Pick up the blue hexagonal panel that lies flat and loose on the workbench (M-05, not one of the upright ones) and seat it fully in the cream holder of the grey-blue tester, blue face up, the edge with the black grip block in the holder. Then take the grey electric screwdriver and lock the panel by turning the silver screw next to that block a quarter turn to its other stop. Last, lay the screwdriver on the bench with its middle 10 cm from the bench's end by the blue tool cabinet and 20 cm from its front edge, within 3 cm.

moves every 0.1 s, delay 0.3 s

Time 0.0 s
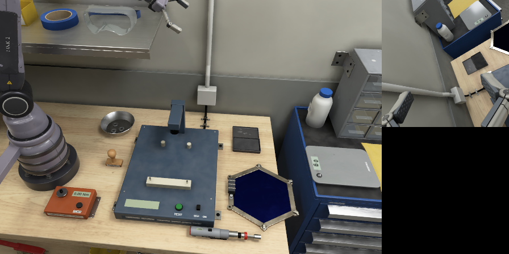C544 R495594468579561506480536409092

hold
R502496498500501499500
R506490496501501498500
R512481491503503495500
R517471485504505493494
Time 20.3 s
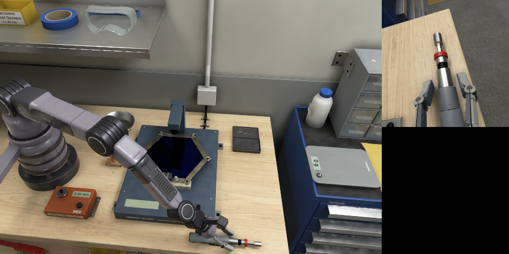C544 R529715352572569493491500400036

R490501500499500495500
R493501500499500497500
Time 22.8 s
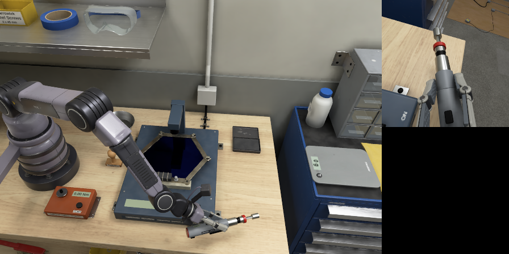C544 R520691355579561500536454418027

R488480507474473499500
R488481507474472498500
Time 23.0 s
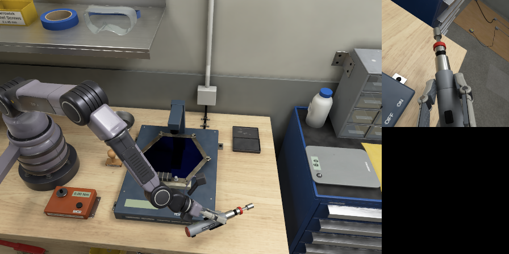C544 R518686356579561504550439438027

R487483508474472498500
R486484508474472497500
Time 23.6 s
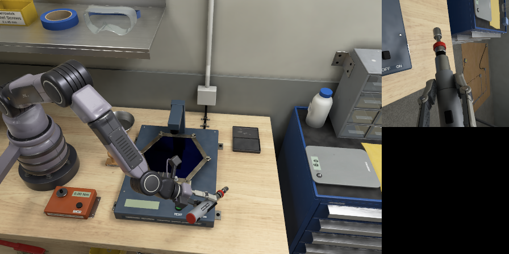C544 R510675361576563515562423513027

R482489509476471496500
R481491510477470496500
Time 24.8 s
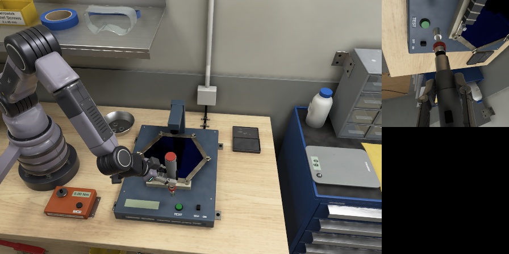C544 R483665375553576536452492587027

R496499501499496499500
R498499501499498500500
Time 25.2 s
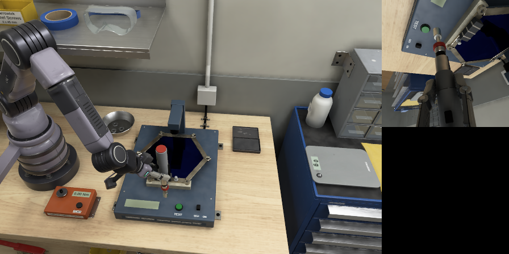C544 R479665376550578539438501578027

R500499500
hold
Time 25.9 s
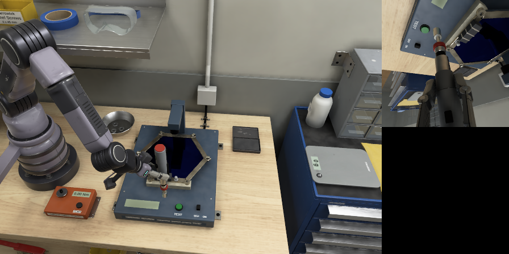C544 R479665377549578539437501578027

R509501526
R505501518
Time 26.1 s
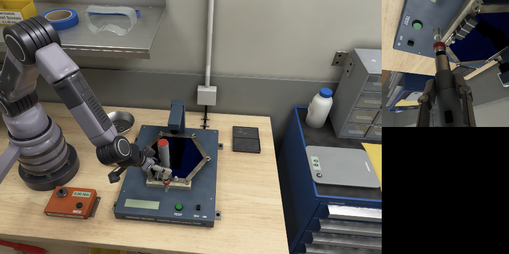C544 R481666384549578539437501578027

R503500510
R502499505
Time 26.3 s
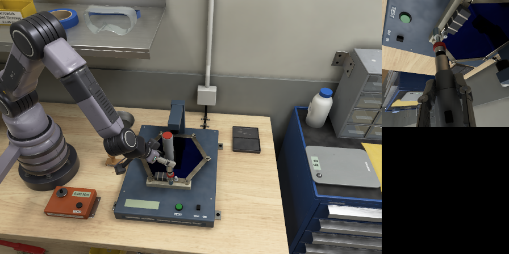C544 R483666391549578539437501577027

R501499502
hold
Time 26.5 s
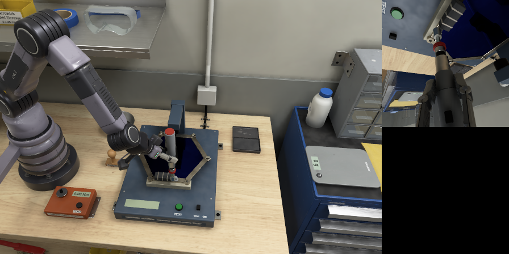C544 R484666394549578539437501577027

hold
R502499502
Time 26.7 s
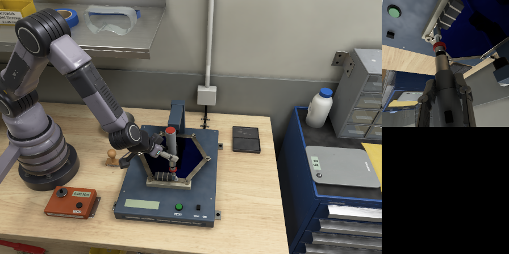C544 R485666395549578539437501577027

R505499503
R504500503
R502500502
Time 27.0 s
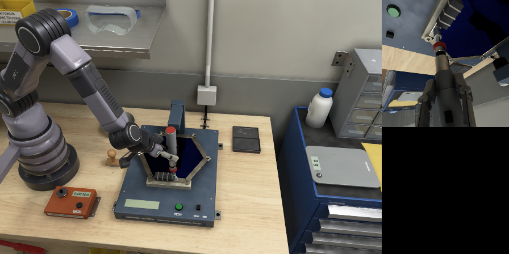C544 R485666395549578539437501577027

R501501501
R500502500
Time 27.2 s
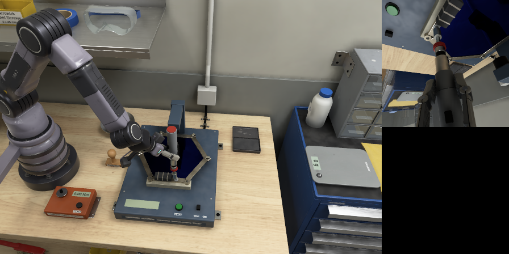C544 R486666396549578539437501577027

R500502500
R500503500
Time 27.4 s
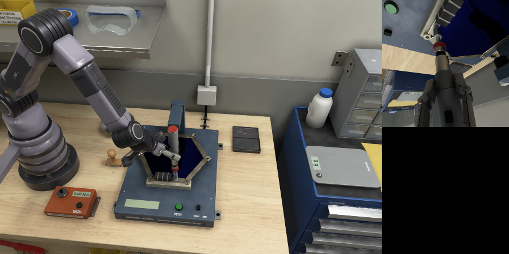C544 R486667396549578539437501577027

R500503500
R500504500
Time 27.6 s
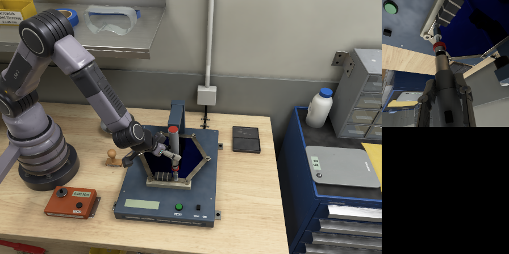C544 R486667396549578539437501577027

R500504500
R499503500
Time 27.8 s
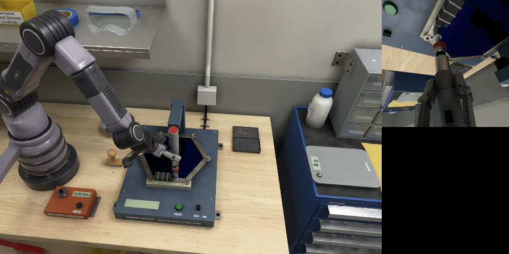C544 R486668396549578539437501577027

R499503500
hold
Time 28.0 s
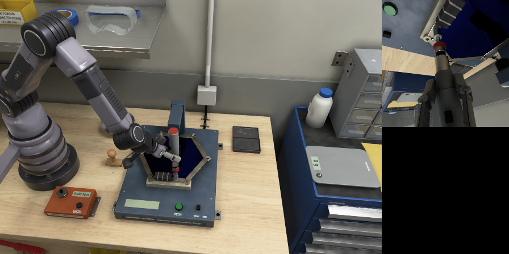C544 R486669396549578539437501577027

R500503499
hold
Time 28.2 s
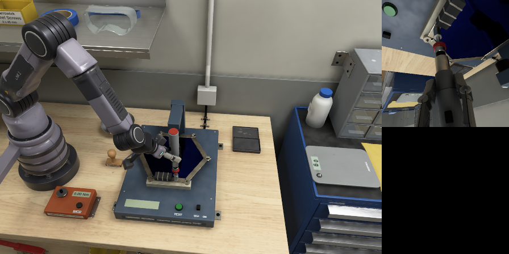C544 R486669396549578539436501577027

hold
R500500499
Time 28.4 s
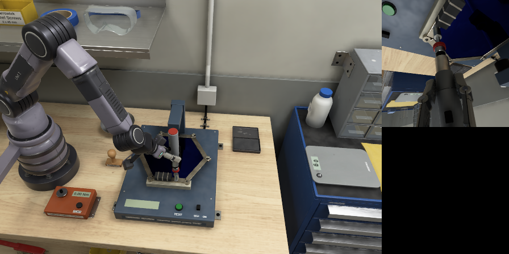C544 R486669396549577540436501577027

R500496499
R502490499500503501500
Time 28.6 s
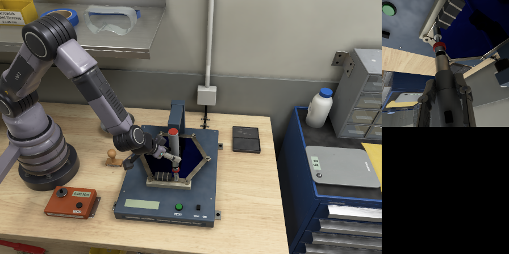C544 R486669396549577540436501577027

R506486499503505501500
R513488497506511503500
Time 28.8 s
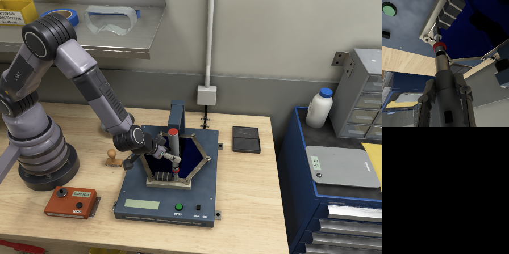C544 R486669396549578539437501577027

R519493494509518505500
R524499493512523506500
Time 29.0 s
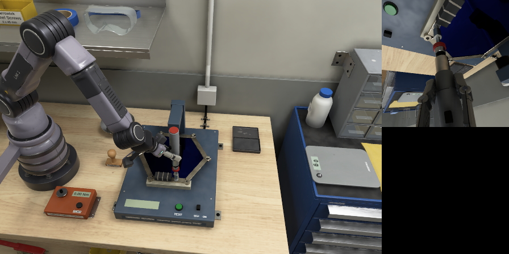C544 R488666396550578539439499580027

R528503492514527506500
R529506492516528507500
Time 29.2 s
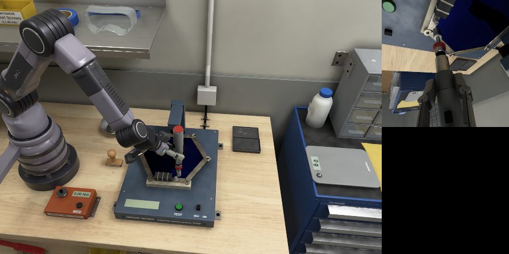C544 R492665395551577537451491587027

R528507493516528507500
R527507494517528507500
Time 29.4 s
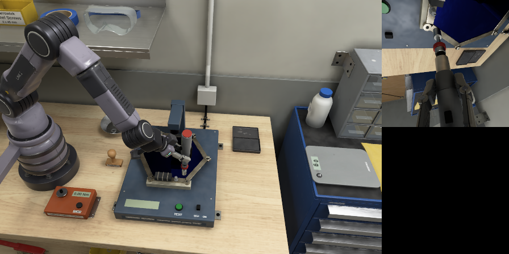C544 R496665393554576536464483592027

R526508494518527506500
R525509495518527506500
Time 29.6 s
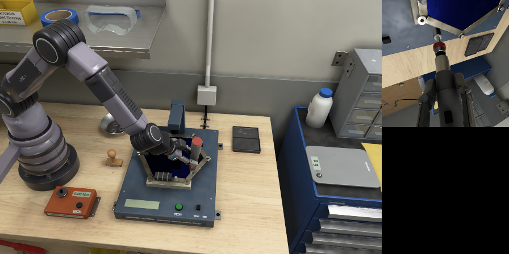C544 R504667391558575532491467594027

R524509496518527506500
R523510496519527506500
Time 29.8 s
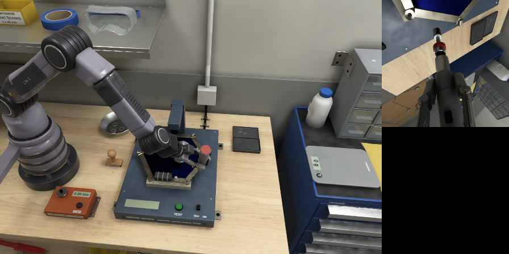C544 R510669390561574530512454588027

R523511496519526506500
R522512497520526505500
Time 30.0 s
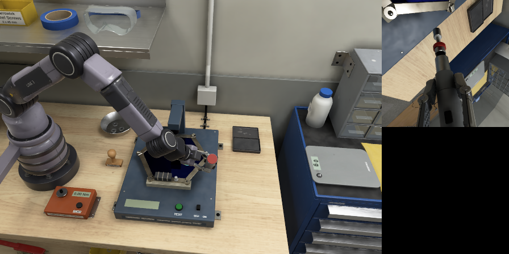C544 R514671390562573529527446580027

R521512498520526505500
R520513499520526505500
